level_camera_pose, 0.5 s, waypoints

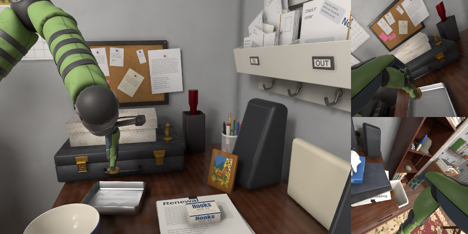R -271 98 36, 0 100 0, 81 0 -58, 118, tips 15 -28 141, 23 110 144, 6 110 144. L -181 273 615, -9 96 28, 22 29 -93, 20, tips 14 -20 146, 23 -55 144, 5 -55 143. Camera 409, -1 25 97, 100 2 0
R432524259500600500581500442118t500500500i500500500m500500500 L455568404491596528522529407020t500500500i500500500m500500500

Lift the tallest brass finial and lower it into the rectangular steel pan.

L454591403490591540522542412005t501490500i498510495m500507496
